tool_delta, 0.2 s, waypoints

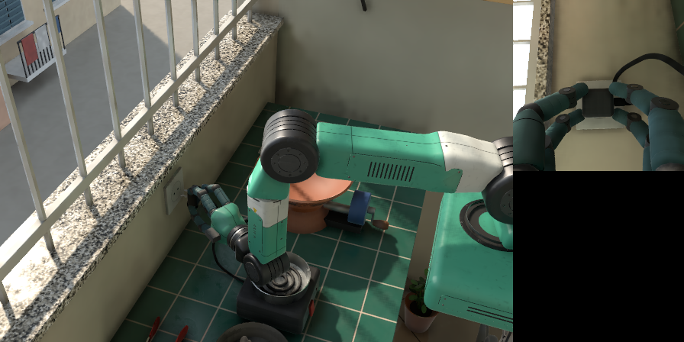R -117 913 1040, -61 0 79, -2 100 -1, 23, tips 19 -19 145, 18 20 145, -18 24 146, -18 -25 146. Camera 1073, 1 62 78, 100 -2 0

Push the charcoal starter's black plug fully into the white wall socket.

R497500504500500500485t500534480i500451464m500449465r500552465
